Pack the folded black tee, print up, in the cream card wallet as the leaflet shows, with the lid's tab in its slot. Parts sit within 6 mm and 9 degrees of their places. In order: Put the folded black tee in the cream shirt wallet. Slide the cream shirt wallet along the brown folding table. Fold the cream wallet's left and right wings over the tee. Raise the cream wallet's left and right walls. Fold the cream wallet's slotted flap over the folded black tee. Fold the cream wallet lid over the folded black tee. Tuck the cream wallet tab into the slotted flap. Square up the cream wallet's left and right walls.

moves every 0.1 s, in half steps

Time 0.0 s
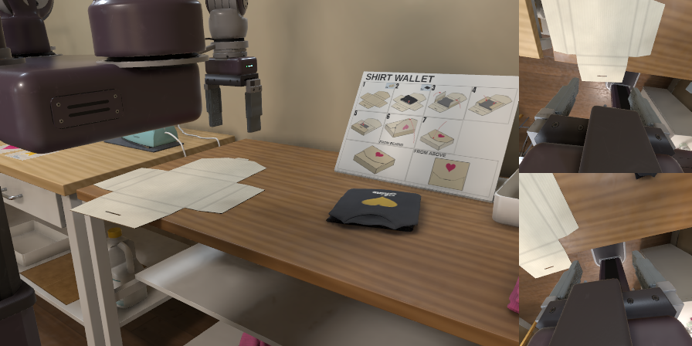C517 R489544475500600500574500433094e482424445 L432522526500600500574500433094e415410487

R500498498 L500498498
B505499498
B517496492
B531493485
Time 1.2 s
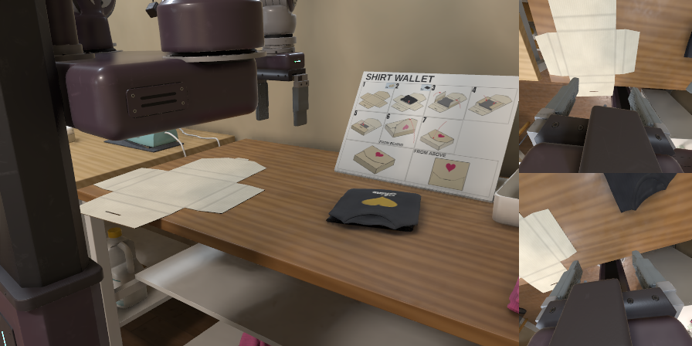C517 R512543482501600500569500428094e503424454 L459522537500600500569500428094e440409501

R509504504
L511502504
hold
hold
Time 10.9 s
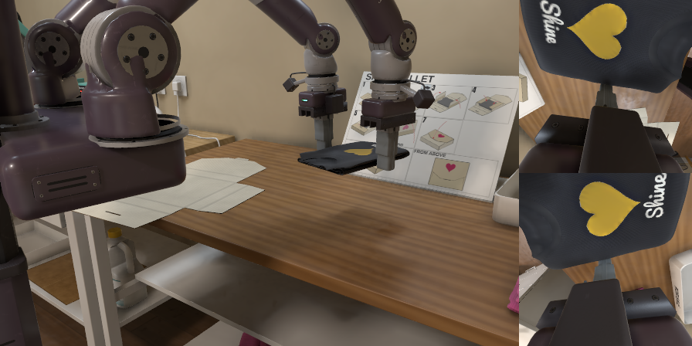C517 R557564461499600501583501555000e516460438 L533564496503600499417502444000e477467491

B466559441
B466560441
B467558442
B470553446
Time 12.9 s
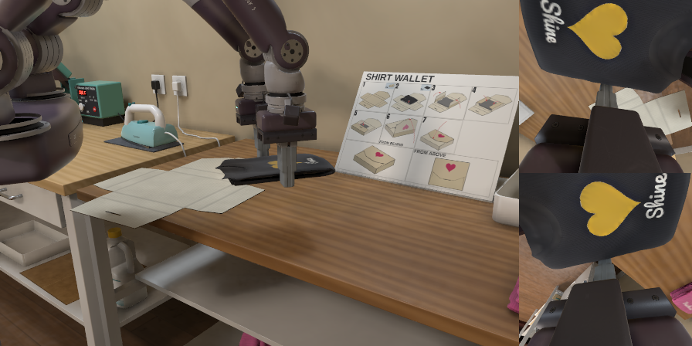C517 R510566453499600501598501521000e466458439 L501566495502600498402502479000e446465502

R420514569500522500500 L454514577500522500500
R422516569500522500500 L456516574502522500500
R424516568500522502500 L457516572502522500500
R422516569500522502500 L455516570502522502500
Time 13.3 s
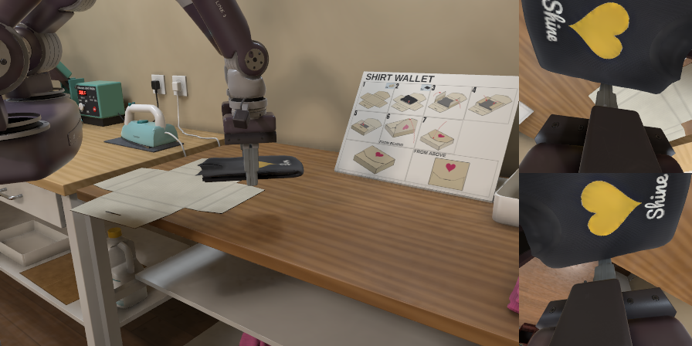C517 R495570468499600500600501505000e460456448 L492570510502600498400502494000e444462510

R422516569500522500500 L455516570502522502500
R423516571502522500500 L455518572502522500500
R423516571502522502500 L455518572500522500500
R423516571500522502500 L455516570500522502500
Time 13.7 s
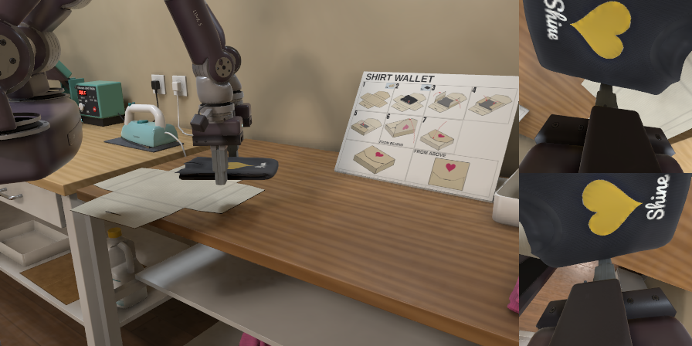C517 R479574482500600500599500489000e452456459 L483574525501600498401502510000e442460519

R423518571500520500500 L455516568502522502500
R423518571502520500500 L454516566502522500500
R423516573502522502500 L454518566502522500500
R423516575502522502500 L454518566502522502500
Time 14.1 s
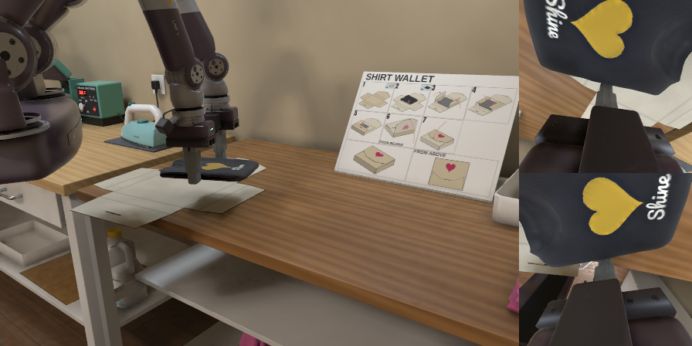C517 R463578498500600500596500473000e443459470 L474578539501600498404502526000e440461529

R425516574502522502500 L456518566502522502500
R425518574502522502500 L454518564502522502500
R425518574502522502500 L454516562502522502500
R426516578502522500500 L453516561502522502500
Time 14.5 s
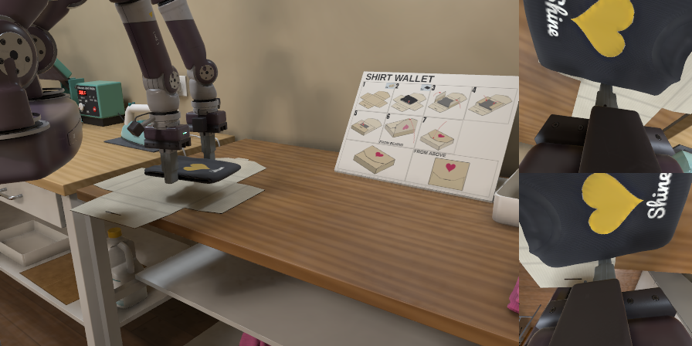C517 R447582513500600499591500458000e433464481 L465582553501600499409501541000e437462538

R426516580502522500500 L453518559502522502500
R426516580504520499500 L451518559500524502500
R432514575504520501500 L454516554500522502500
R457508548 L470510533
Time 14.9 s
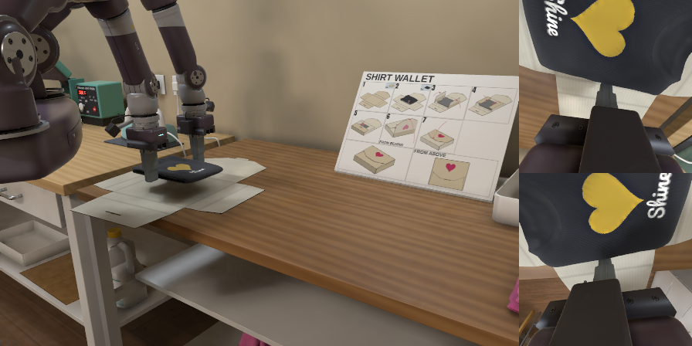C517 R432585529500600499583499445000e423471490 L456586566500600499416501555000e433465548

R485502517
L498498498
R502496500502500500500
L495498497500502500500
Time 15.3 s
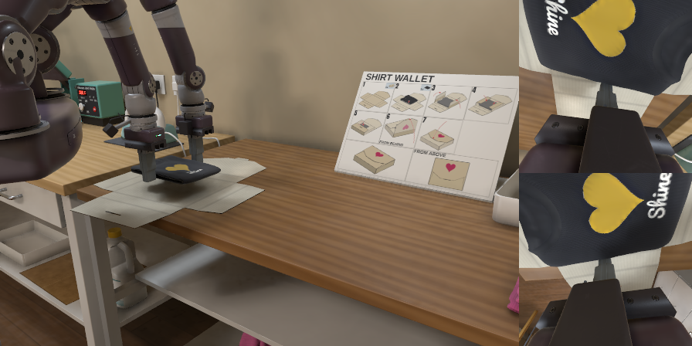C517 R432585530500600499583500445000e421472490 L456586566500600500417500555000e432465549

R500498502
L497498496500500500500
hold
hold
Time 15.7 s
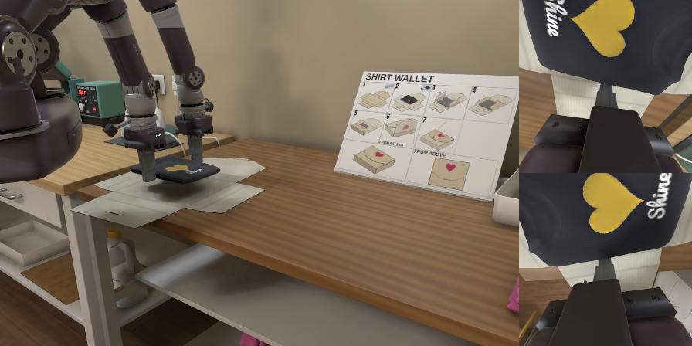C517 R432585530500600499583500445000e421472491 L456586566500600500417500556000e432465549

hold
R504514497502498500500 L495514497500496500500
R507530494502494500500 L493530497500492500500
R509538492500492500500 L493540495500492500500
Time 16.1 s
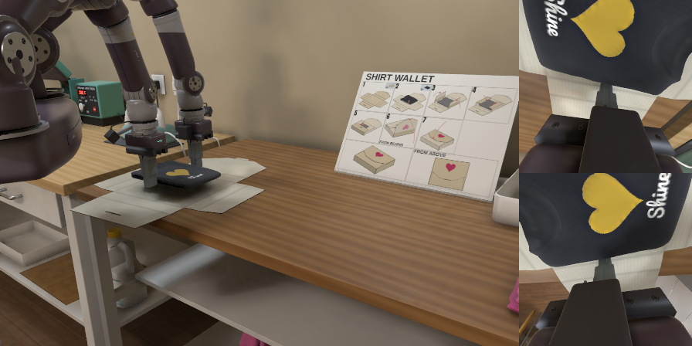C517 R432590529500600500585500447000e422475491 L455590566500600500415500553000e433468550

R507534493500492500500 L495538495500492500500
R505528495 L495530495
R501520496 L497520496
R494510489 L503510505
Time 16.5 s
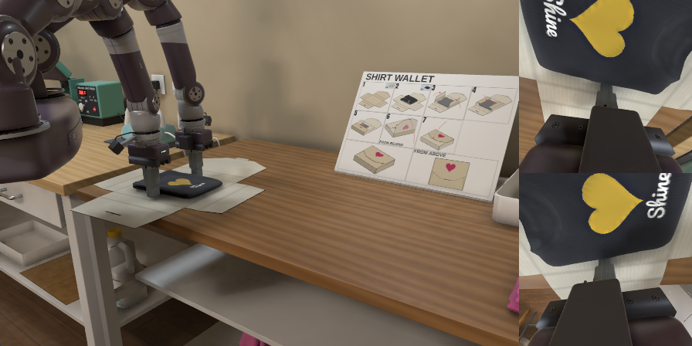C517 R433596529500600499586500449000e423480493 L455596566500600500414500551000e435473551

R485502477 L512502518
R475498456 L522498538500500500500
R470496445 L531498551
R477498458 L522498536
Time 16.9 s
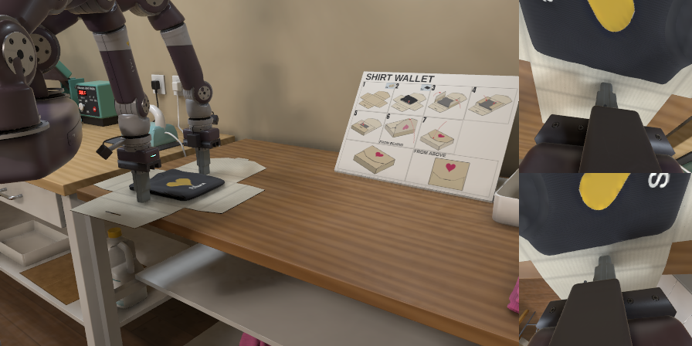C517 R428596520500600500586500449000e421476491 L460597575500600500414500551000e435477555

hold
L500498500
hold
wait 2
L497496496
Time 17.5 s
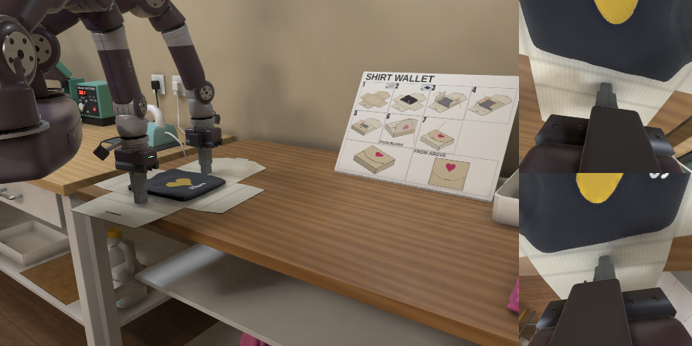C517 R428596519500600500586500449000e421476491 L461597575500600500414500551000e435477555

R497496496 L497494496
hold
hold
hold
R500500498 L500500498
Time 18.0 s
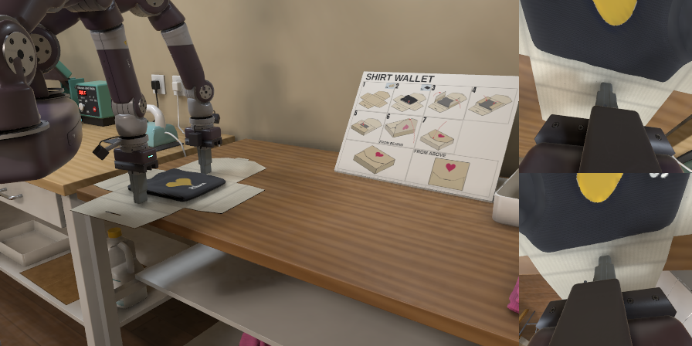C517 R428595519500600500586500449000e420475490 L460596575500600500414500551000e435477555

R500508498 L500506498
R500516498 L500514498
R500516498 L500514498
R500516498 L499514496
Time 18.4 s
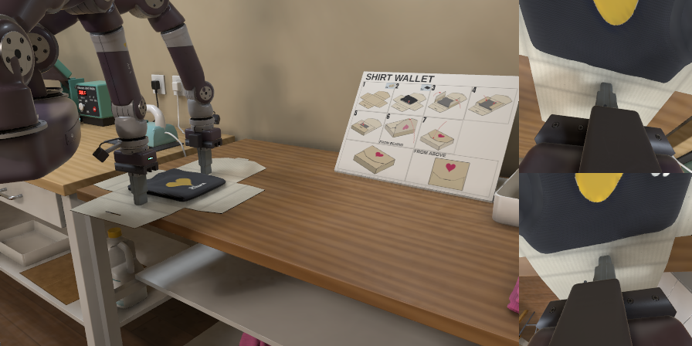C517 R428597519500600500586500449000e421477491 L461597575500600500414500551000e436478556

R505514493 L505512493
R512512487 L512512487
R525510481 L524512479
R537510472500498500500 L535510470
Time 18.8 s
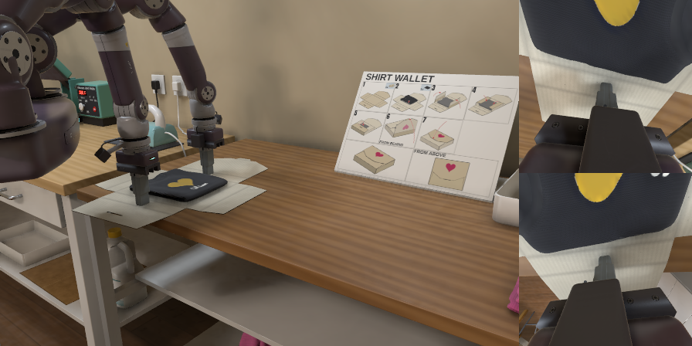C517 R430597517500600500586500449000e422476490 L463597573500600500414500551000e437478554

R546510466 L542510467
R548510464 L544510465
R546508464 L544510465
R544508465 L542510465
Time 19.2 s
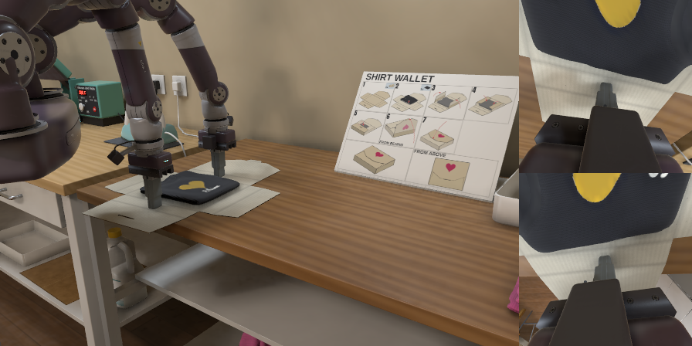C517 R439597511499600501587501450000e429475487 L472597567500600500414500551000e441480549

R543510469 L541510469
R539508472 L535510470
R532508475 L528510478
R523510481 L521510482
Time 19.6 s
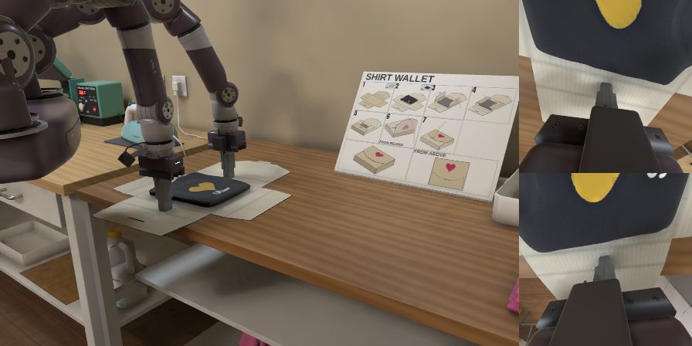C517 R445597506500600500587501450000e435475485 L478597563500600500414500550000e444482545

R514510487
L505510493
hold
hold
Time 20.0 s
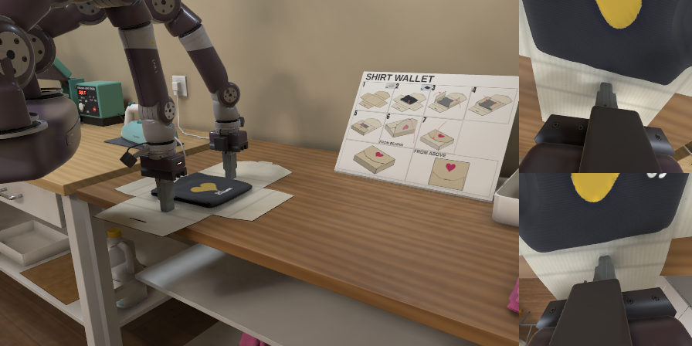C517 R446597506500600501587500450000e436475484 L479597562500600500414500550000e445482544

R503494495 L501494496
R503480495 L501480496
R502478498 L501478496
R498488498
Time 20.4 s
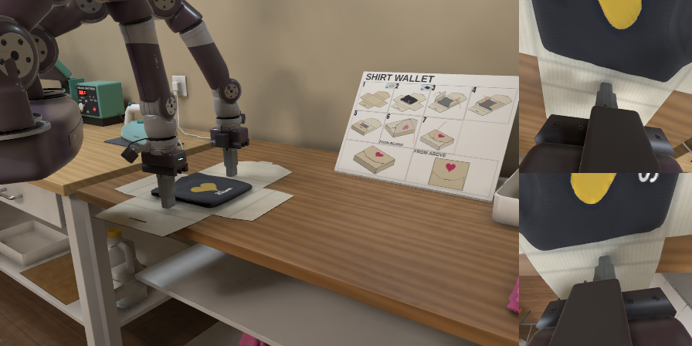C517 R447594505500600500587500450000e435472483 L480594561500600500414500551000e444479544

hold
hold
hold
hold
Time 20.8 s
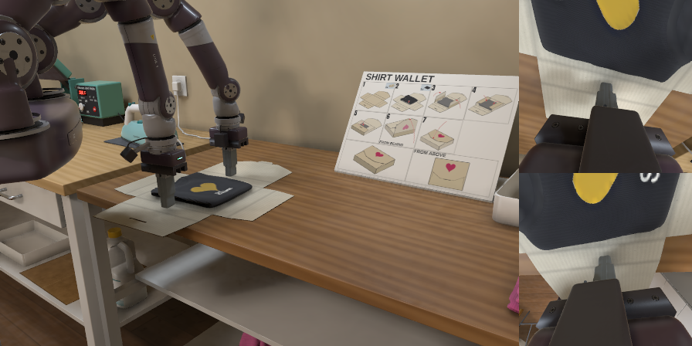C517 R447594506500600500587500450000e435472483 L479594562500600500414500551000e444479544

R526476505500508500500 L464476505500506500500
R555456509500514500500 L429456510500514500500
R580464504500512500500 L407462513
R595488493 L398484510
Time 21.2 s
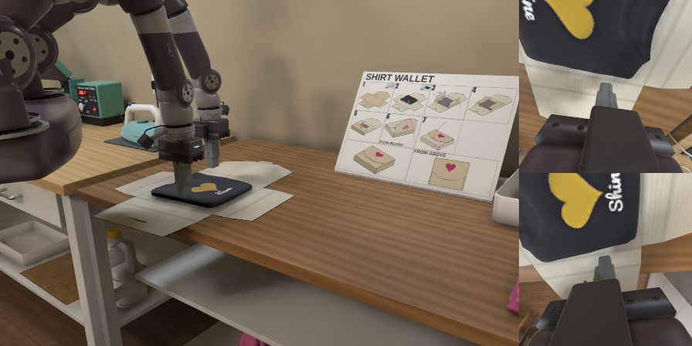C517 R459588506499600500583500444000e440469480 L465588564501600500417501556000e438470546

R602500488 L394498511500502502500
R604500487500500498500 L394500511
R602500488 L394498509
R600500488 L391498508
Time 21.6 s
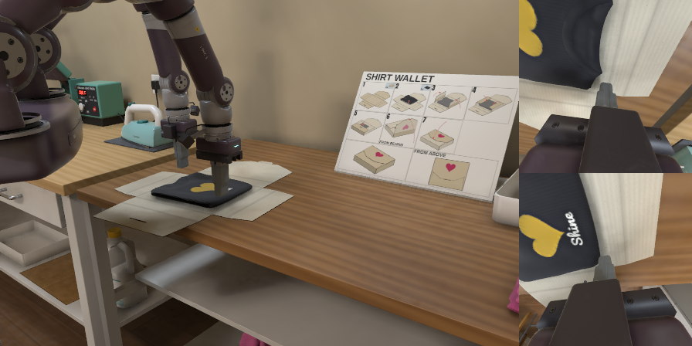C517 R478588505499600500583500444000e452474475 L446588566500600500417500556000e428465552

R600498488 L392498510
R602500488 L392498510
R602500488 L394498509
R598506488 L398504509
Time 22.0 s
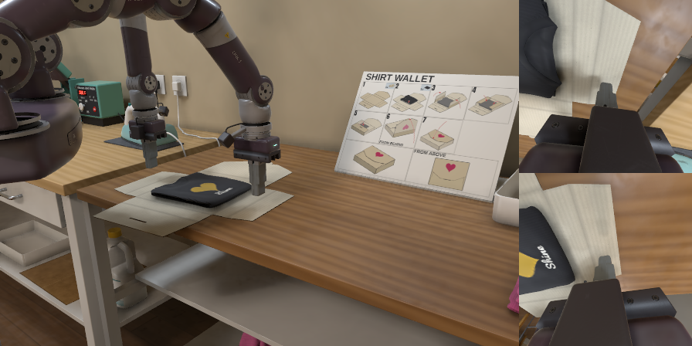C517 R502588502499600500583500444000e462482471 L421588568500600500416500554000e416462559

R578530490 L418528508
R552554494 L444552505
R525552495 L472546504
R507532496 L490526500
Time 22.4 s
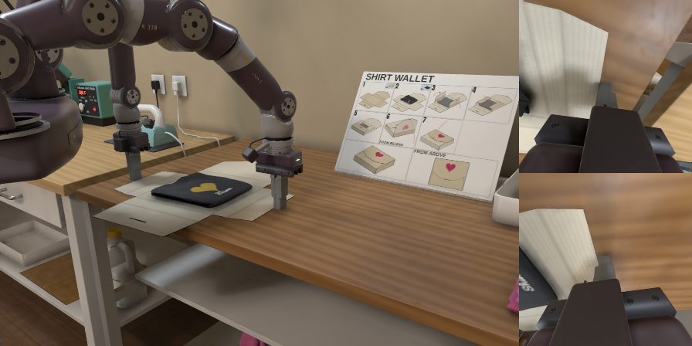C517 R512596501499600499583500444000e468495469 L411597569500600499417500556000e407470563

R502514498 L498510500
hold
hold
R494506499 L505504495
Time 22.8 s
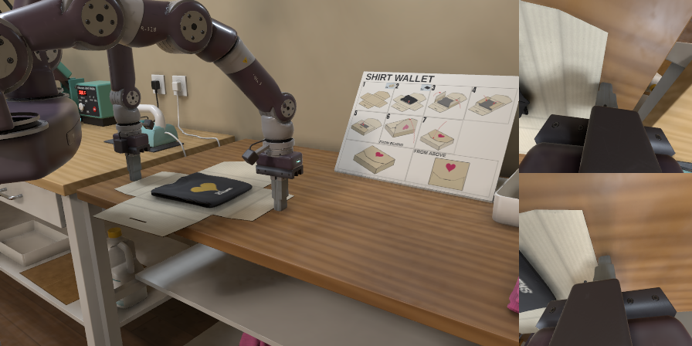C517 R512597501500600500583500444000e468496469 L411597569500600500417500556000e407471562

R487504498 L508504490
L510504490
hold
hold
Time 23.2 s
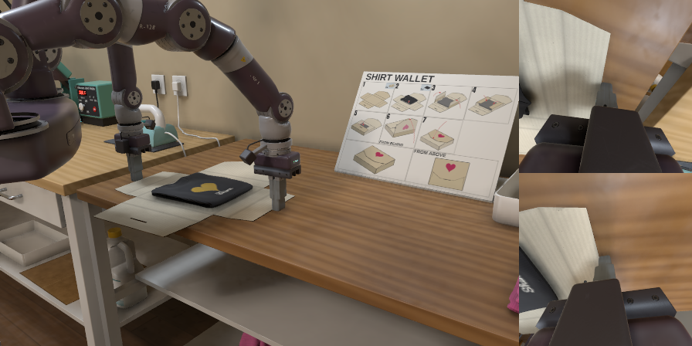C517 R511597501501600500583499444000e468496470 L412597569499600500417499556000e407471559

hold
R494504499 L503504495
R492504500 L505504493
hold
L505504493500500498500
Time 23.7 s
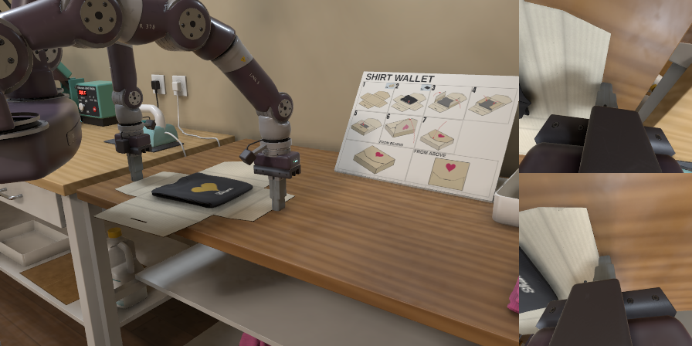C517 R511597501501600500583499444000e468495470 L412597569499600500417499556000e407471558

hold
hold
R496500499 L503502493
R497496496 L503498493
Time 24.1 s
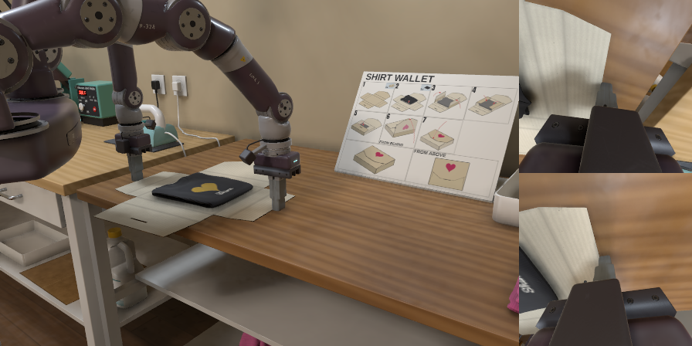C517 R511597501501600499583499444000e468495470 L412597569499600500417499556000e407471559

R498488498 L502490491
R492480500 L502480491
R486472503 L504472491
R483468506 L508468488
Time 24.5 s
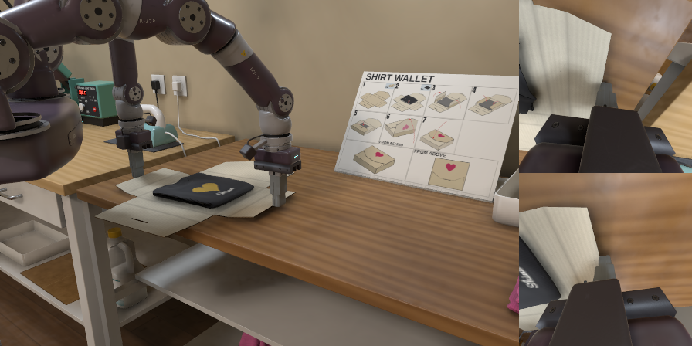C517 R511593501501600499583499444000e467492469 L413594568500600500417500556000e408467559

R480466510 L513466485
R474468513 L519468482
R473472518 L526476478
R466480521 L532482475
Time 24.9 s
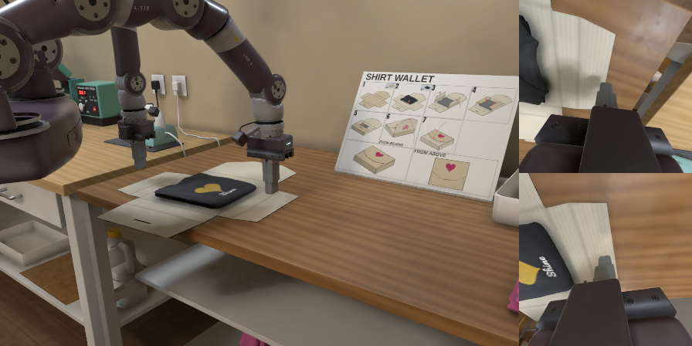C517 R506587504501600500583499444000e464485471 L417587565500600500417500556000e412461557

R456490525 L538494468
R451500528 L544504465
R449512531 L545514462
R453520530 L542522465
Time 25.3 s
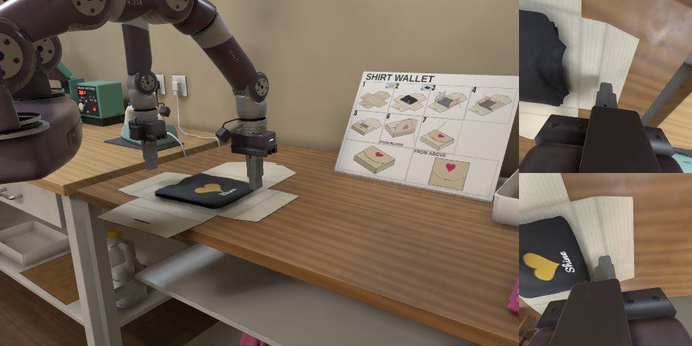C517 R497587510501600500583499444000e459483475 L427587559500600500417500556000e420461552

R460530522e488508513 L535532470e538532484
R472532514e495510513 L522534479e526534489
R500508498 L495508497e503510504
R529480480e513498483 L469480517e480482522
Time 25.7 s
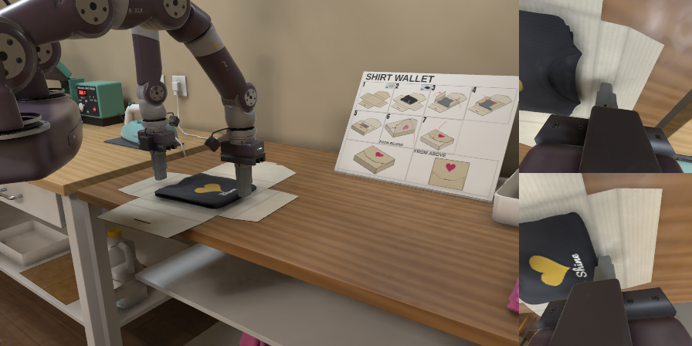C517 R492592514500600499583499444000e458486478 L432592556500600500417500556000e425466550

R550488463e509496482 L447488531e458492533
R553514459e520510486 L442514534e449518533
R535528472 L464528524
R513530491e512522498 L489528508e488532500
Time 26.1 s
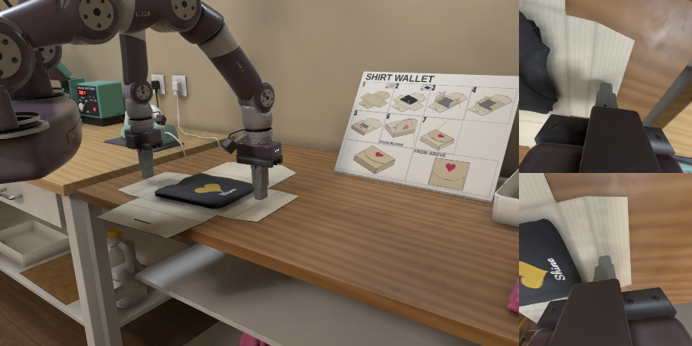C517 R501593507500600500583500444000e464488474 L422594561500600500417501556000e417467556

R496524501 L505522497e498526490
R489516504 L509512492e504516489
R487508505 L508506490e506510491
R485504507 L510504490e511508494
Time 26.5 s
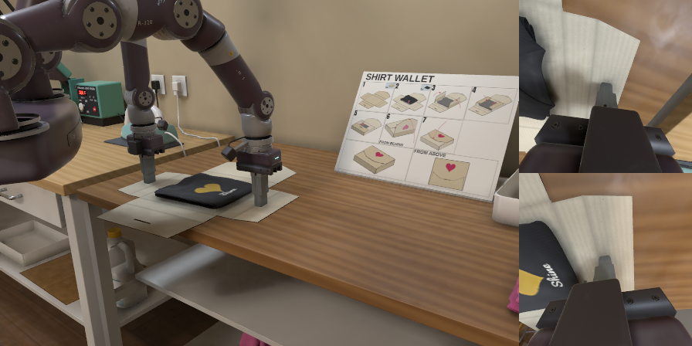C517 R500596508501600500583499444000e463490475 L423597561500600500417500556000e417471554

R487504507 L512504489e514506499
R489504504 L511504492e515504501
Le511504504
R492504502 L503504495
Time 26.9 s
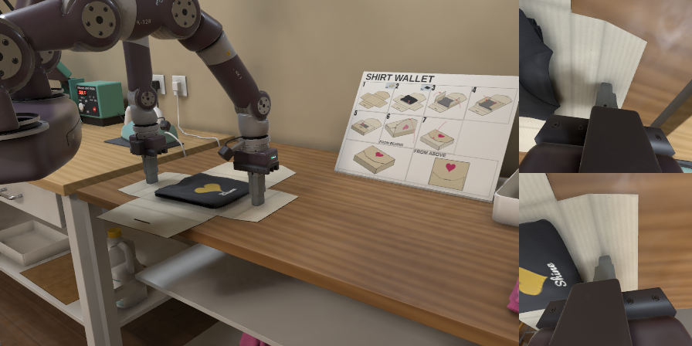C517 R499596509501600500583499444000e463490476 L425597560500600500417500556000e419471553

hold
hold
hold
R516490487 L489490504
